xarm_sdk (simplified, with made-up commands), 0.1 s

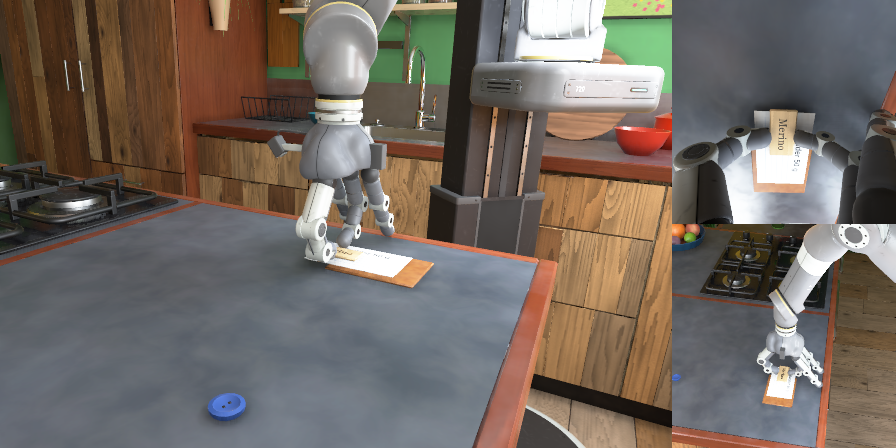R 233 -466 11, -1 2 -100, -71 71 2, 26, tips 0 -28 158, 30 115 166, 0 22 160, -30 114 166. Camera 846 -669 248, -91 30 -29, 30 95 3
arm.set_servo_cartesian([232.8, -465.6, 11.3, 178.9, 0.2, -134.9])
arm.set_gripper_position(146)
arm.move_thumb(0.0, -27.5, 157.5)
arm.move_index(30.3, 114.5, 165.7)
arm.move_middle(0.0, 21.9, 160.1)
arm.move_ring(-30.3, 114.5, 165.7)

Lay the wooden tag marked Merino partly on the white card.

arm.set_servo_cartesian([232.9, -464.7, 12.1, 178.9, 0.2, -134.9])
arm.set_gripper_position(156)
arm.move_thumb(0.0, -29.5, 157.5)
arm.move_index(30.3, 115.2, 164.9)
arm.move_middle(0.0, 23.9, 160.1)
arm.move_ring(-30.3, 114.7, 165.7)
